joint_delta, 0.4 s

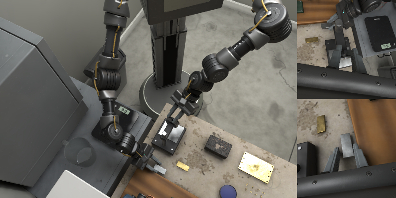R joints 42 28 -26 42 -53 -6 -164, 687 -308 18, 52 52 -68, 71 -71 0, 32. L joints 97 -8 -123 84 -20 -9 -63, 541 -190 205, 25 -61 -75, -92 -39 0, 24. Torso joints 929. Camera 897 -339 1180, -43 7 -90, 26 96 -5

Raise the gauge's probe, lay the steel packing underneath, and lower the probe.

R502499498500499494502481 L498501503498498500497476
